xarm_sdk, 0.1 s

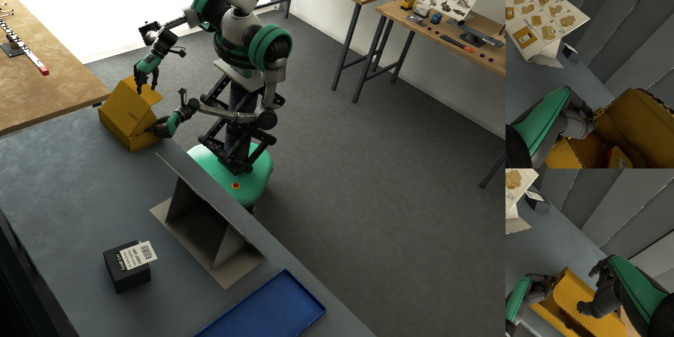R 550 31 1027, 18 5 -98, 96 19 18, 36, tips 15 12 125, 15 82 125, 6 44 74, -10 40 66, -21 39 59. L 589 93 883, 86 -47 -22, -48 -87 -2, 0, tips 16 -38 124, 18 -54 126, 6 -45 63, -10 -43 56, -22 -42 51. Base. Camera 1294 1306 2059, -54 -47 -70, -74 66 12
right.set_servo_cartesian([549.9, 30.8, 1026.6, 169.5, -0.6, 101.2])
right.set_gripper_position(319)
right.move_thumb(15.1, 11.5, 124.6)
right.move_index(15.4, 81.6, 125.3)
right.move_middle(6.3, 43.6, 73.9)
right.move_ring(-9.8, 39.9, 65.6)
right.move_little(-21.4, 38.8, 59.1)
left.set_servo_cartesian([588.7, 93.0, 882.9, -174.0, -77.2, -34.9])
left.set_gripper_position(0)
left.move_thumb(15.7, -38.1, 124.1)
left.move_index(17.5, -54.1, 126.4)
left.move_middle(6.3, -44.6, 62.9)
left.move_ring(-10.1, -43.1, 55.8)
left.move_little(-22.0, -42.0, 51.1)
base.move(0.0, 0.0, 0.0)

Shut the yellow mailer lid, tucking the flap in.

right.set_servo_cartesian([549.0, 29.5, 997.9, 165.4, -0.6, 101.3])
right.set_gripper_position(321)
right.move_thumb(15.1, 11.7, 124.5)
right.move_middle(6.3, 43.7, 73.7)
right.move_ring(-9.9, 39.8, 65.6)
right.move_little(-21.1, 38.9, 58.6)
left.set_servo_cartesian([588.4, 89.6, 873.7, -177.7, -75.9, -32.2])
left.move_thumb(20.7, -59.3, 116.0)
left.move_index(21.3, -29.1, 114.7)
left.move_middle(6.3, -44.6, 62.8)
left.move_ring(-10.2, -43.3, 55.6)
left.move_little(-21.7, -42.1, 51.2)
